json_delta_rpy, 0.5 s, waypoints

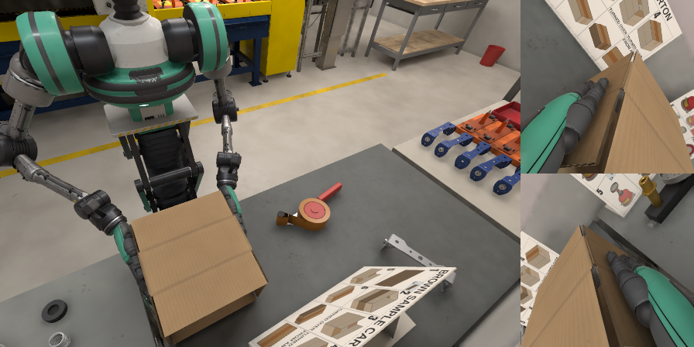R 473 -102 150, 40 89 -21, 76 -45 -46, 30, tips 55 104 74, 27 144 96, 4 155 101, -18 146 96, -40 124 84. L 467 28 149, 43 -88 -20, -75 -47 47, 31, tips 56 -104 75, 27 -144 96, 5 -155 101, -18 -146 96, -40 -124 84. Base. Camera 877 -98 796, -60 38 -70, 48 87 7

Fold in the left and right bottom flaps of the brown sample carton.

{"right": {"position": {"x": 9.6, "y": 13.1, "z": 55.1}, "rotation": {"roll": 0.2, "pitch": 23.3, "yaw": 1.3}, "grip": 0.31, "thumb": {"thumb_x": 0.4, "thumb_y": -0.5, "thumb_z": -0.2}, "index": {"index_x": 0.4, "index_y": -0.7, "index_z": 0.6}, "middle": {"middle_x": 1.0, "middle_y": -2.0, "middle_z": 2.0}, "ring": {"ring_x": 0.2, "ring_y": -2.2, "ring_z": 3.4}, "little": {"little_x": 0.1, "little_y": -1.3, "little_z": 2.1}}, "left": {"position": {"x": 10.8, "y": 9.5, "z": 55.2}, "rotation": {"roll": -1.6, "pitch": 22.8, "yaw": -2.3}, "grip": 0.31, "thumb": {"thumb_x": -0.3, "thumb_y": 0.1, "thumb_z": -0.8}, "index": {"index_x": 0.0, "index_y": 0.6, "index_z": 0.5}, "middle": {"middle_x": -0.4, "middle_y": 1.3, "middle_z": 1.3}, "ring": {"ring_x": 1.0, "ring_y": 3.0, "ring_z": 4.0}, "little": {"little_x": 1.2, "little_y": 4.1, "little_z": 4.9}}, "base": {"forward": 0.2, "left": -0.1, "turn_left": 0.0}}
